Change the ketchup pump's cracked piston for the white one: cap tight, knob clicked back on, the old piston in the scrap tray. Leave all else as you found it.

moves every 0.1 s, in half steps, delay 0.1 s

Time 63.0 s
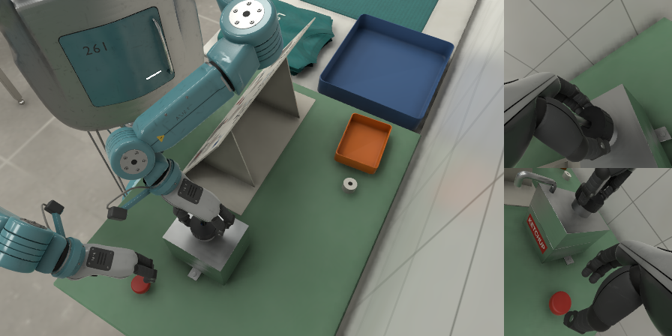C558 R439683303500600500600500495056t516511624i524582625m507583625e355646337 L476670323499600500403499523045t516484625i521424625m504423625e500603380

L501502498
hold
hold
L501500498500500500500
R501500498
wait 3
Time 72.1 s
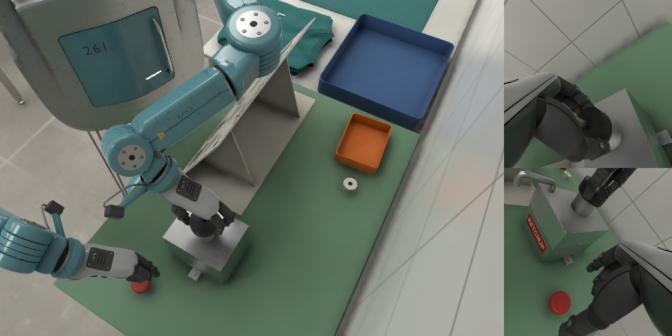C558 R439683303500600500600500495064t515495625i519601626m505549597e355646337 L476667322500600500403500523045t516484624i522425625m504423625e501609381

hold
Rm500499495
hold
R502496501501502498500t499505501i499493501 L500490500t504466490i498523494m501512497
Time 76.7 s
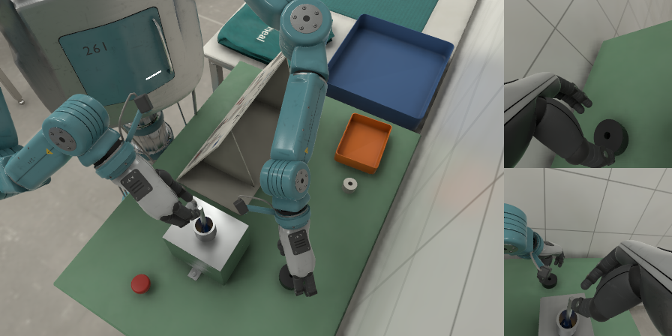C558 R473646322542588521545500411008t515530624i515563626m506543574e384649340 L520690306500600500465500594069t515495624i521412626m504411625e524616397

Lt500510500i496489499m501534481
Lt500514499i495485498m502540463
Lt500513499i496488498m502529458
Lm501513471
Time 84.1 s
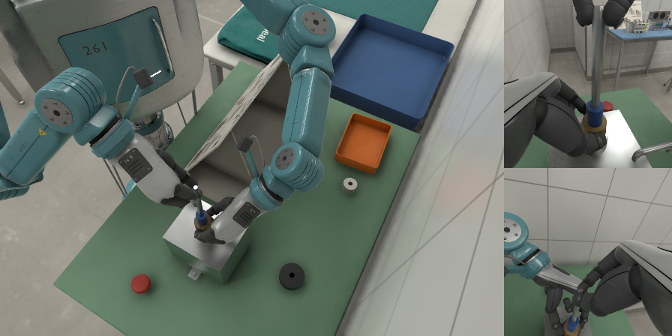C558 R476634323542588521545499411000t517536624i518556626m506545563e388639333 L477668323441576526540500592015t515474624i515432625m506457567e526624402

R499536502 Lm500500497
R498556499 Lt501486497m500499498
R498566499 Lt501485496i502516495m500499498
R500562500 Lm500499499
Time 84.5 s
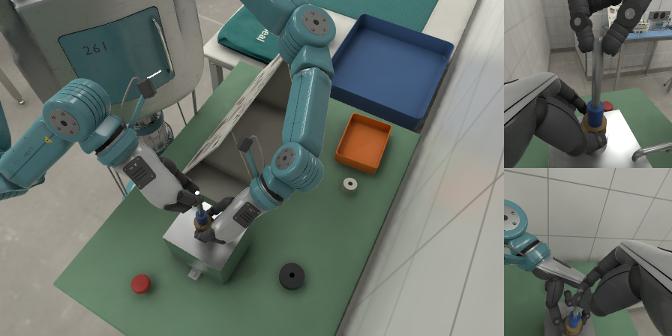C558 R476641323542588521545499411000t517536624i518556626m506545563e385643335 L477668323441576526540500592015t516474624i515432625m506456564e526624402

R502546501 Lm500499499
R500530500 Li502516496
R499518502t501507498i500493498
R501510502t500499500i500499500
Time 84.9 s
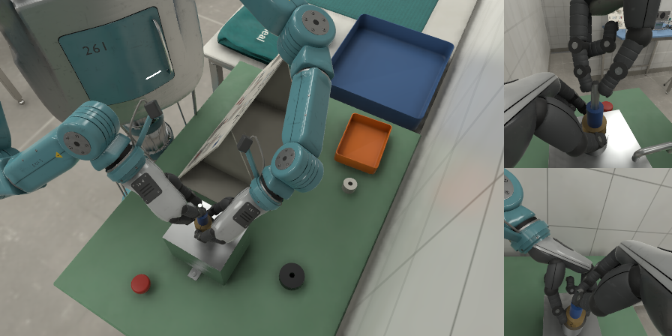C558 R475651323542588521545499411000t517537624i518556626m506545563e381648338 L477668323441576526540500592015t516474624i515432625m506455563e526624402

Ri500501500
Rt501498500i501501500
Rt501498500i500502500
Rt501497500i500502500
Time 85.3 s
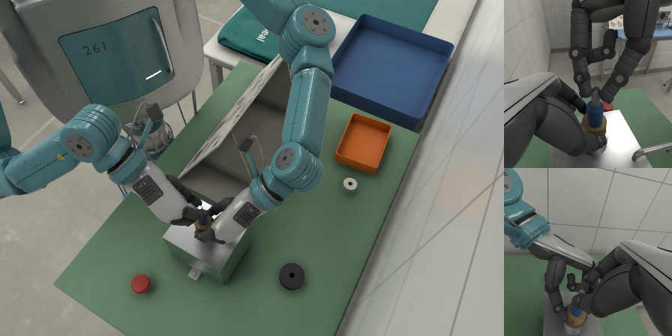C558 R476652323542588521545499411001t517535625i518558626m506545563e381648339 L477668323441576526540500592015t516474624i515432625m506455563e526624402

R497496497t499494500i498507499m500499504
R489488493t498496500i498506499m500498507
R476472488m500499506
R463454484
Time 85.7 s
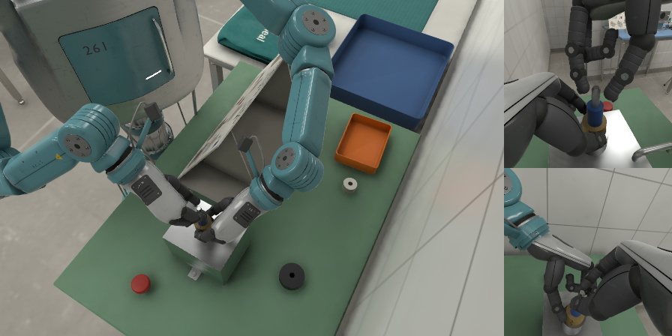C558 R475651323542588521545500411008t517530625i517563626m506543566e381648338 L477668323441576526540500592015t516474624i515432625m506455563e526624402

R456438478i499500500m500500502 L499492502
R454428478m500500502 L499478502
R458424481m500500502e486458467 L500450500
R461426482m500500502 L501420498
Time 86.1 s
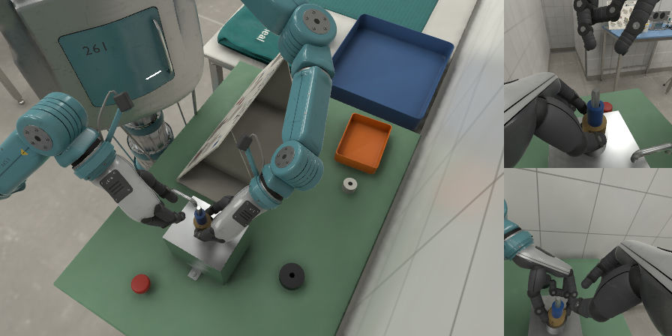C558 R466639319542588521545499411009t516529625i515565626m506543570e377643334 L477666323441576526540500592015t516474624i515432625m506455563e527623402

R467438483m500500502 L501404498
R476458490m500500502 L500400500
R487478495m500500502 L510418503500498500500e516454500
R496492499m500501502 L522448504500496500500
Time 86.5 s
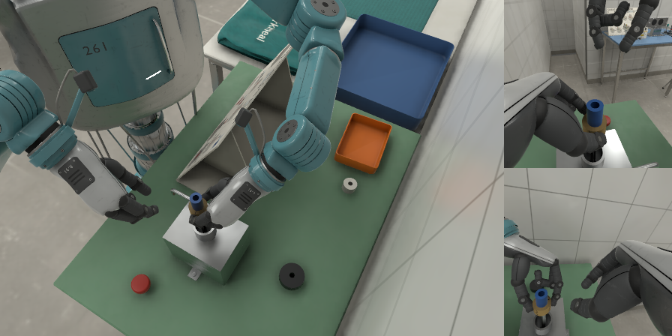C558 R459627315542588521545499411009t516529625i515565626m506543572e375636329 L477648323441576526540500592015t516474624i515432625m506455563e530615402

L546484506500490500500
L570512508501484502500
L588532511501480502500t499485496
L596540513500478500500
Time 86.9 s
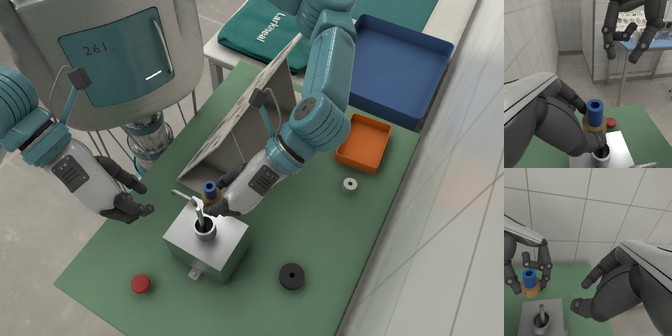C558 R459626315542588521545500411010t516529625i515565625m506543574e375635328 L485643324439576522534500594015t516474624i515432625m506455563e535612407

L598542513500478500500e525514546
L599542516500478500500e523508545
L598542520501476498500
L596542529501476498500
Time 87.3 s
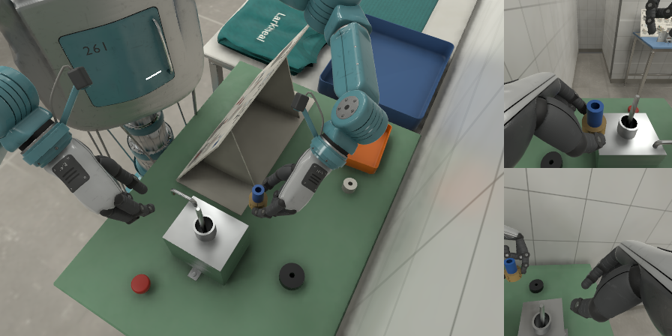C558 R459626315542588521545500411010t516529625i515565625m506544574e375635328 L506651327436576512518500598015t514473624i515432625m506455563e540615416

L593540541500478500500
L586538551500480500500t502486496
L579536562500484500500
L572534573500486500500
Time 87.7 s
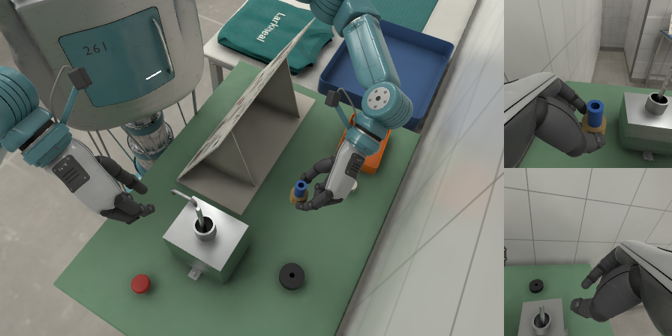C558 R459626315542588521545500411010t516529625i515565625m506544574e375635328 L525660335435576501502500600015t514473624i515432625m506455563e544618428

L568532578500486500500e517498577
L566532579500486500500
L565532581500488500500
L565532581500488500500
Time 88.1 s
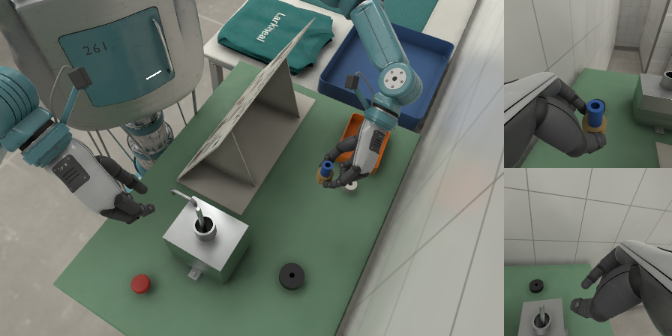C558 R459626315542588521545500411010t516529625i515565625m506544574e375635328 L540667351436576494491500600015t515474624i515432625m506455563e547619444

L565532581502486501500
L566532579502486501500
L566532579500486500500
L564532581500488500500
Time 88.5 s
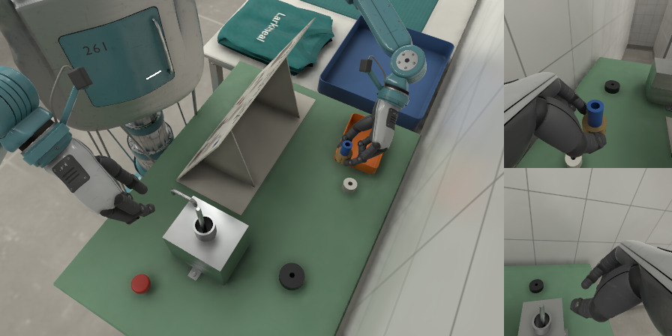C558 R459626315542588521545500411010t516529625i515565625m506544574e375635328 L553673368436576488481500598015t515474624i515433625m506455563e547618457

L564532581500488500500
L562532578500486500500e497494528
L553526566500488500500
L540518546502492499500
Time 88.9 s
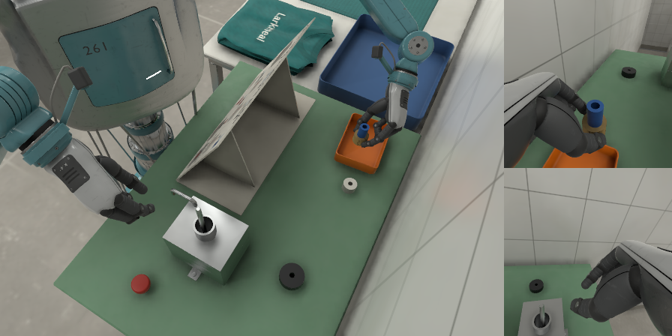C558 R459626315542588521545500411010t516529625i515565625m506544574e375635328 L566680384438576481472500596015t515474624i515433625m506455563e547618465

L520512526502496501500
L508504510
hold
hold
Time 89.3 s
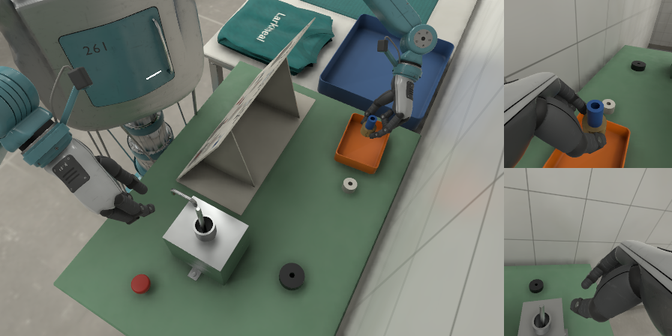C558 R459626315542588521545500411010t516529625i515565625m506544574e375635328 L572683391438576479468500595015t515474624i515433625m506455563e546618466

hold
L497512497500494500500
L496524493500486500500
L492542492500478500500e491520518
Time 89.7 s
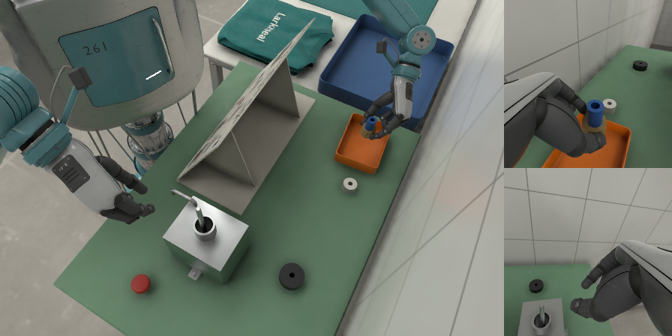C558 R459626315542588521545500411010t516529625i515565625m506544574e375635328 L571685391439576478465500594015t515474624i515433625m506455563e546618466

L490556489501474498500e487530519
L492566492501482498500e482546506
L498562493498492499500e481554487
L499550498e484546483
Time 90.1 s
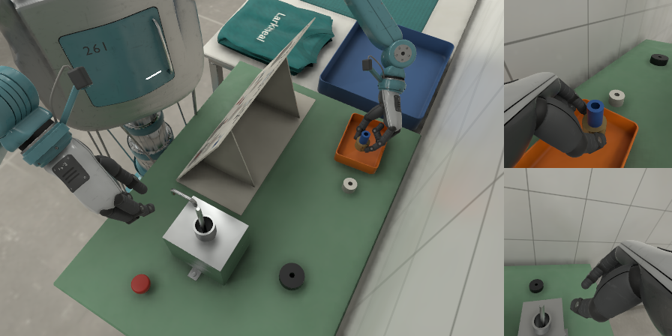C558 R459626315542588521545500411010t516529625i515565625m506544574e375635328 L570696388443576470453500588015t515474624i515433625m506455563e544624469

L500532500t501489498i502512497e489530487
L499516502t500496499i500504499e494514492
L502506501t500501500i500499500e497506497
Lt500501500
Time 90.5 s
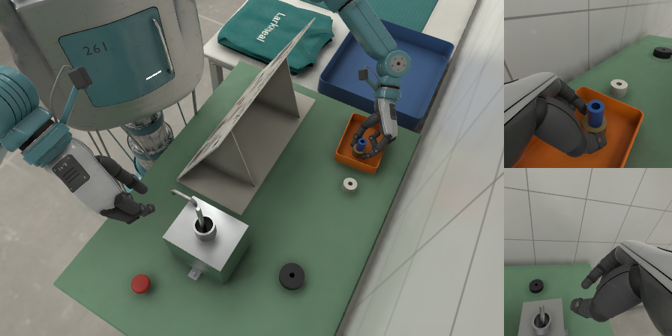C558 R459625315542588521545499411010t516529625i515565625m506544574e375635328 L570702388443576469452500588016t515475624i515432625m506455563e541632466

Lt500502500i500498500
L500500500t500502500i500498500
L500498500t500505500i500494500m500501502
L498486499t500505500m500501506
L498472499t500499500i500502500m500501511
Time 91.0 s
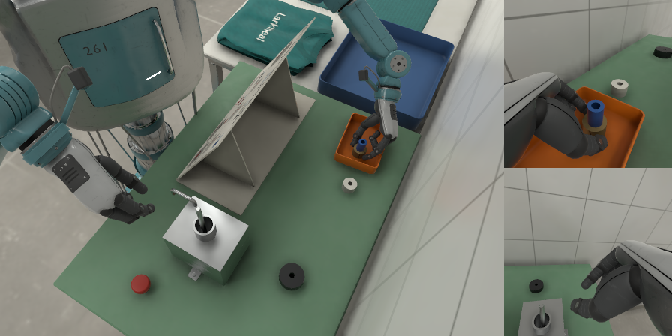C558 R459626315542588521545500411010t516529625i515565625m506544574e375635328 L570702388443576469452500588021t515478624i515428626m506455563e541632465

L500468500t501492499i501509499
L500470500t500497500i500503500m500500506
L501480498t500495500i500505500
L501490498i499504500
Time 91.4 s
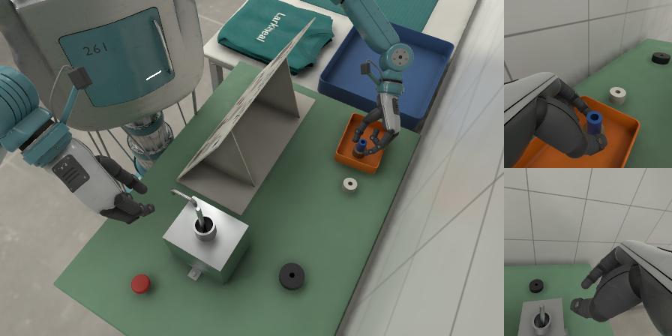C558 R459626315542588521545500411010t516529625i515565625m506544574e375635328 L570696388443576469452500588016t516475624i516432625m506456573e542628469

Lt500497500
Lt500496500i500505500
Lt500496500i501505500
Lt500496500i501505500
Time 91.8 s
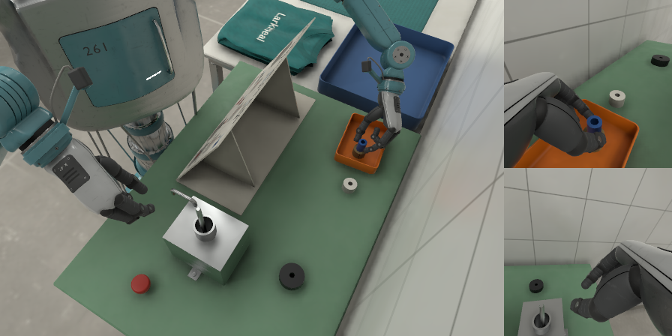C558 R459626315542588521545500411010t516529625i515565625m506544574e375635328 L570695388443576469452500588012t515473624i515435625m506456574e542627469

Lt500496500i501506500
Lt500497499i500504499
Lt500491497i501509496m500500497
Lt501485495i502514494
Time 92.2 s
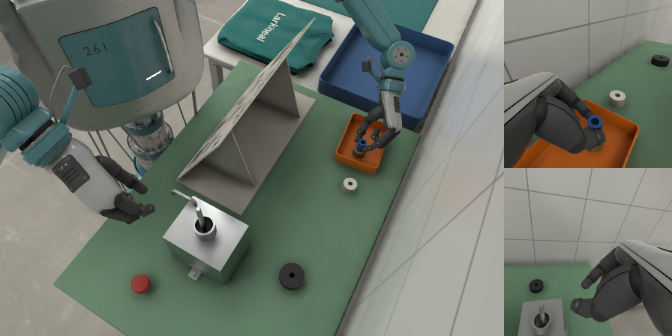C558 R459626315542588521545500411010t516529625i515565625m506544574e375635328 L570695388443576469452500588008t516470625i516439626m506456574e542627469

Li502514495m500500497
L500492500t501485496m500500497
L500478500m500500497
L498462493500498500500m500500497
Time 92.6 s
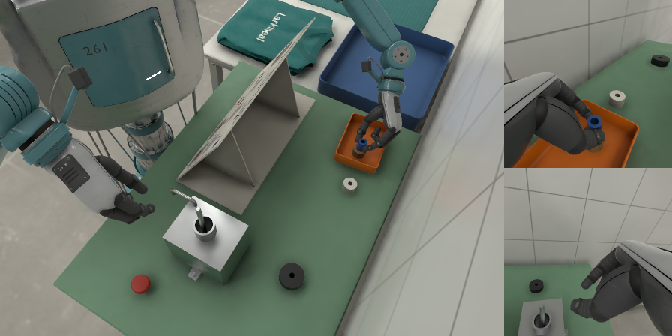C558 R459626315542588521545500411010t516529625i515565625m506544574e375635328 L570695388443576469452500588006t516469624i516440625m506456571e543627469

L492450481500494500500m500500497
L488452460500488500500
L480466435500478500500m500500497
L476482417500470500500
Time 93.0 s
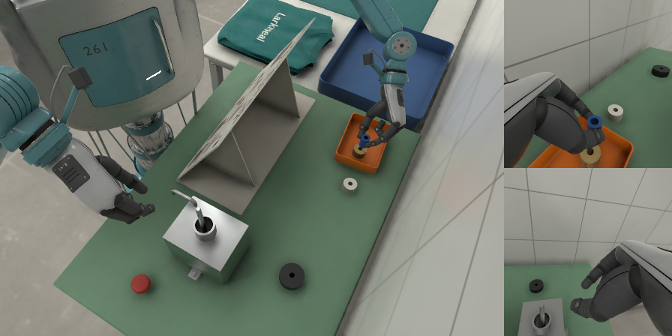C558 R459626315542588521545500411010t516529625i515565625m506544574e375635328 L569686384445576467448500586006t516469624i516440625m506456567e544621472

L474492410500468500500m500500497
L474504419500472500500
L477524438498480501500
L483538462498490501500m500499498e501516465
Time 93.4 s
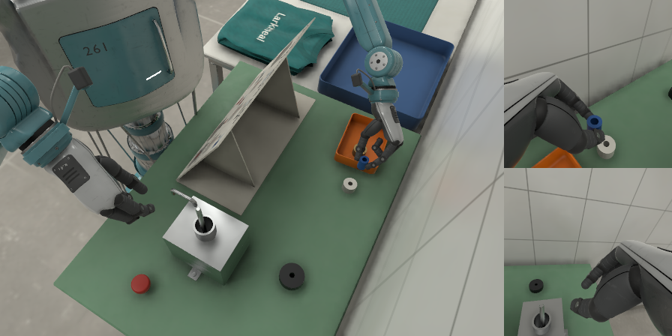C558 R459626315542588521545500411010t516529625i515565625m506544574e375635328 L565684366453577457432500573006t516469624i516440625m507456564e546620466

R500500500 L490542483500496500500e496518474
L496530493
L498516499
hold
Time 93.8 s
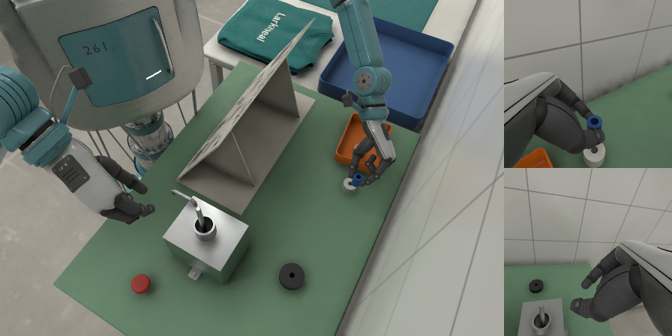C558 R459626315542588521545499411010t516529625i515565625m506544574e375635328 L562691360455576454429500570007t516469624i516440625m507455562e545624461

hold
hold
L496510509
L493520517
L494524515
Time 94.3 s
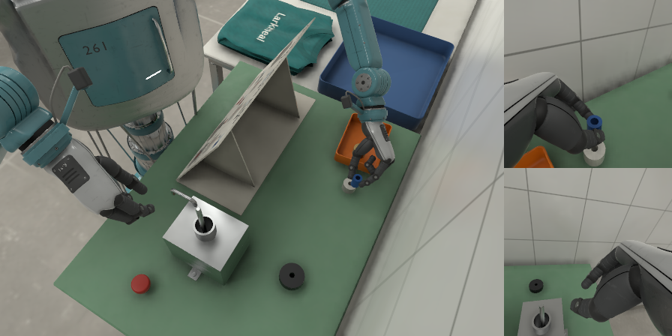C558 R459626315542588521545500411010t516529625i515565625m506544574e375635328 L562692361455576454429500570007t516469624i516440625m507455562e545624461

L496518507t501489497i502510497
L497512503t500496499i500504499
L499506502t500501500i500499500
Lt500501500i500499500
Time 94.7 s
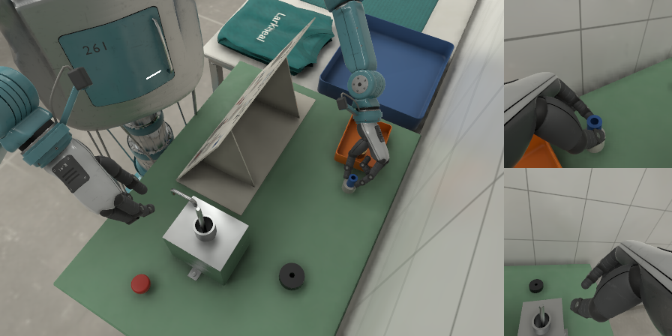C558 R459626315542588521545500411010t516529625i515565625m506544574e375635328 L561696363455576454429500570007t516469624i516439625m507455562e544626462

Lt500502500i500498500
Lt500502500i500498500
L500502500t500502500
L500512500t500507500i500492500m500500502
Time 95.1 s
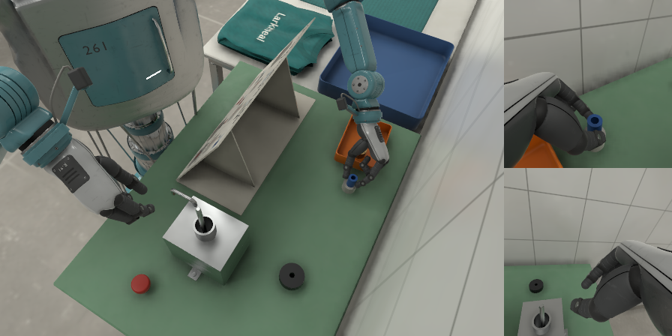C558 R459626315542588521545500411010t516529625i515565625m506544574e375635328 L561696363455576454429500570011t516472624i516437625m507455562e544627462

L500524500t500502500i500497500m500502507
L498530499t500507500i500492500m500501506
L499526502t500496500i500503500m500501510
L499518502
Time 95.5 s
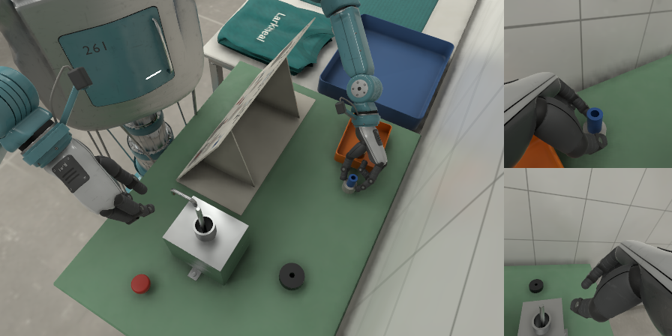C558 R459626315542588521545500411010t516529625i515565625m506544574e375635328 L561700363455576454429500570017t516476624i515431625m507456568e542630462

L500508500t500489498i501510498m500500503
Lt500490498i501510498m500500497
Lt500488497i501511497
L500502500t500487497i501512497m500500497
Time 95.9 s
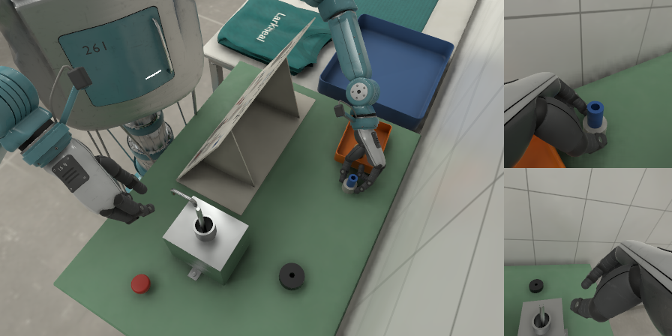C558 R459626315542588521545500411010t516529625i515565625m506544574e375635328 L561703363455576454429500570015t516474624i516433625m507456572e541632461

Lt500486497m500500497
Li502513496m500500497
Lt500484496i502515496m500500497
hold
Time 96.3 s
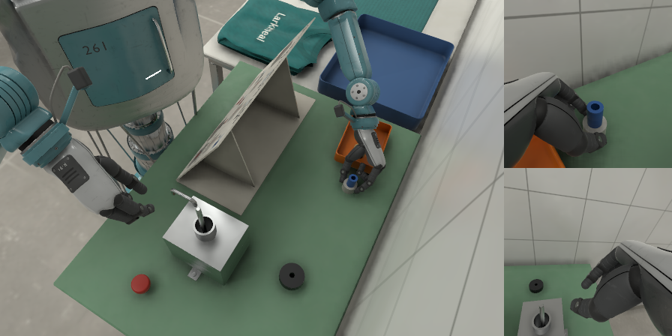C558 R459626315542588521545500411010t516529625i515565625m506544574e375635328 L561703363455576454429500570014t516474624i515433625m507456567e541632461

Lt501483496i502516496m500500497
hold
L500494500
L500478500m500499498
L501450498
L501420498
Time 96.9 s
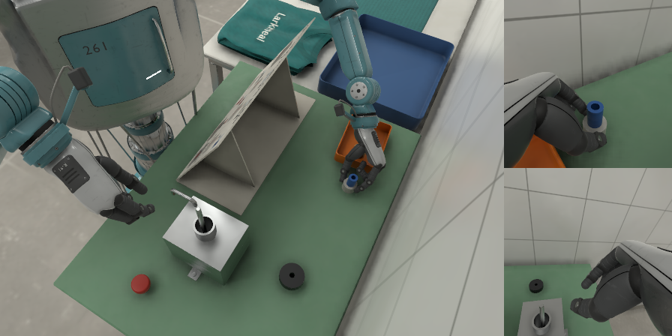C558 R459626315542588521545500411010t516529625i515565625m506544574e375635328 L560701363455576454429500570014t516473625i515433626m507456564e542630462

L493404496
L479402492500502500500
L459416481499508502500
L436436469499518502500
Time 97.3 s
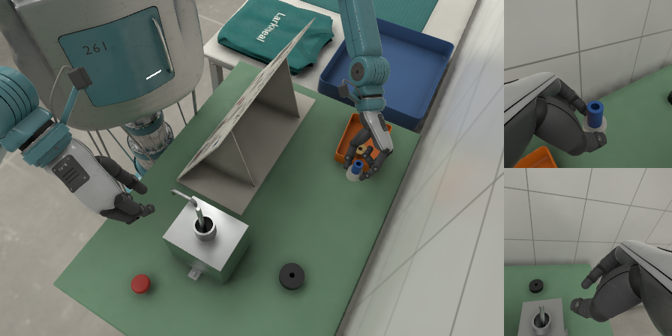C558 R459626315542588521545500411010t516529625i515565625m506544574e375635328 L559683362455577454429501570014t516473625i515433626m507455563e547616465

L418454460500526500500e506492479
L408466455500528500500
L404472454499526502500
L404474454499526502500
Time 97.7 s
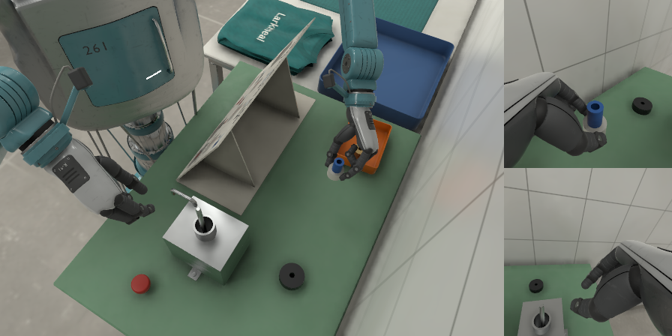C558 R459626315542588521545500411010t516529625i515565625m506544574e375635328 L543672355448577462441500581014t516473625i515433626m507455563e548614462

L404474454500526500500
L405474452500526500500
L405474452500526500500
L404476454500526500500e494508434
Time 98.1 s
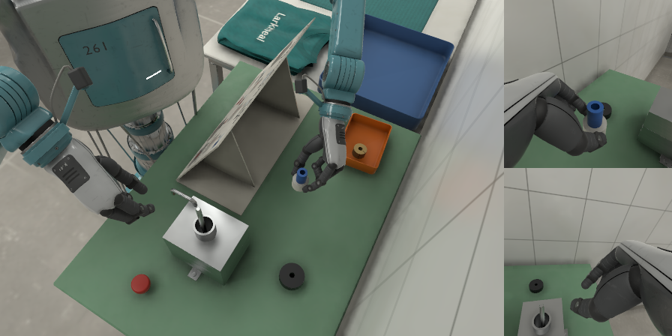C558 R459626315542588521545500411010t516529625i515565625m506544574e375635328 L523667345442576472457500590014t516473625i515433626m507455563e548617452

L406474455500526500500
L406468455499526502500
L416466459499528502500
L431466463500532500500t500484495
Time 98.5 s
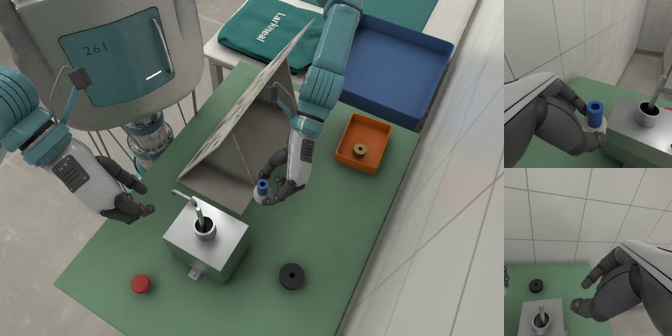C558 R459626315542588521545500411010t516529625i515565625m506544574e375635328 L503661336437576484475500597014t516473625i515433626m507455563e546619438

L446470469500534500500
L453468473500536500500
L455466474500536500500
L453464473500538500500
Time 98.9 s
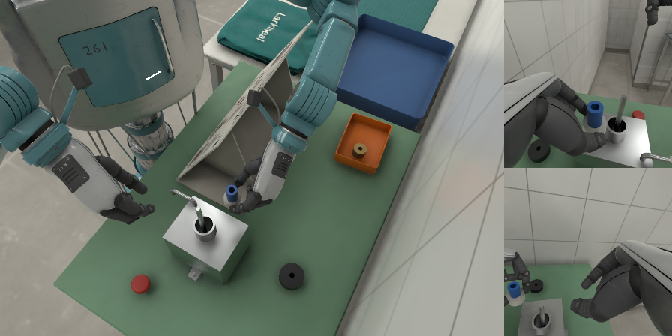C558 R459626315542588521545500411010t516529625i515565625m506544574e375635328 L490654330435576500499500600014t515473624i515433626m507455563e542620424

L455464476500538500500
L455462476498536499500
L460470477500532500500
L472480482500526500500
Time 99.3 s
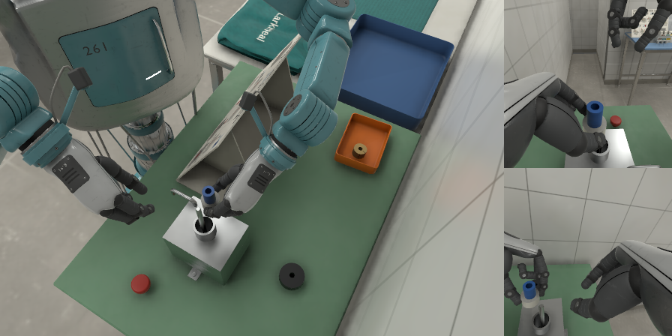C558 R459626315542588521545500411010t516529625i515565625m506544574e375635328 L481647325438576517526500597014t515473624i515433626m507455563e535618410

L482496489500518500500
L489512495
L494518498500502500500
hold
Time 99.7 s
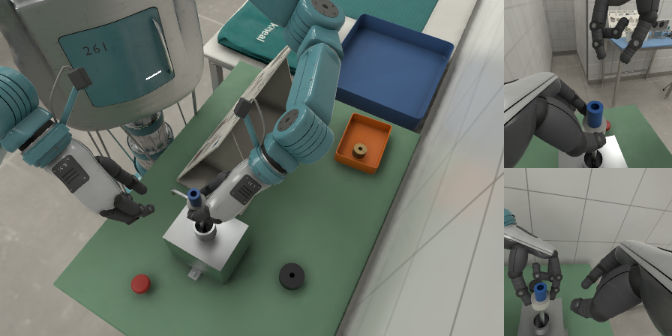C558 R459626315542588521545500411010t516529625i515565625m506544574e375635328 L476645322441576525539500592014t515473624i515433626m507455563e529617402

hold
hold
L500502500
L500508500
L500512500
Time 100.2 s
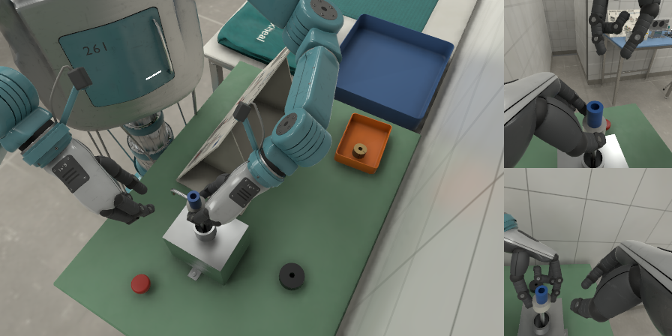C558 R459626315542588521545500411010t516529625i515565625m506544574e375635328 L476647322441576525539500592014t515473624i515433626m507455563e529618402

L499512502e502498501
L499510502
L500506500
hold
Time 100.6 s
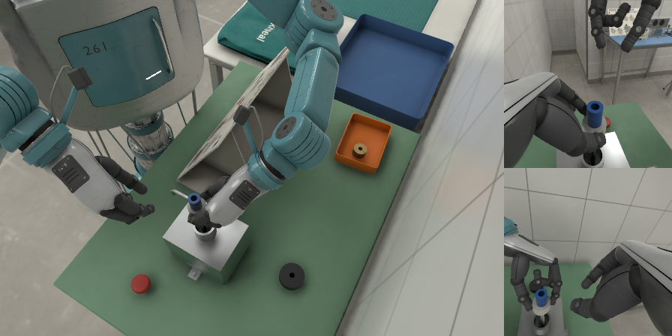C558 R459626315542588521545500411010t516529625i515565625m506544574e375635328 L476649323441576525539500592014t515473624i515433626m507455563e529618402

hold
hold
L499510502
Rt500501500i500499500 L501520502
R507510504500504500500 L501530502
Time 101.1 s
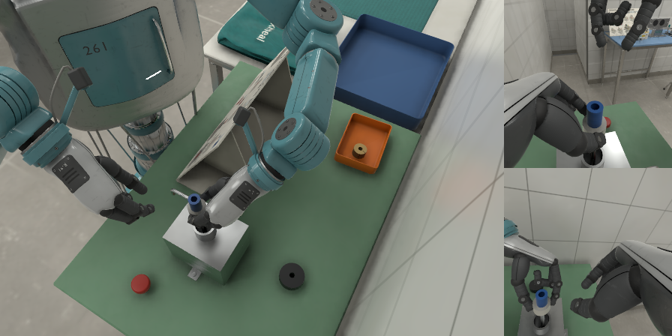C558 R459626315542588521545500411010t516529625i515565625m506544574e375635328 L476650323441576525539500592014t515473624i515433626m507455563e529619402

R516522508499508502500 L502538501
R531544516499514502500 L502548501
R543560524499520502500 L502554501
R551568528499522502500 L500544500
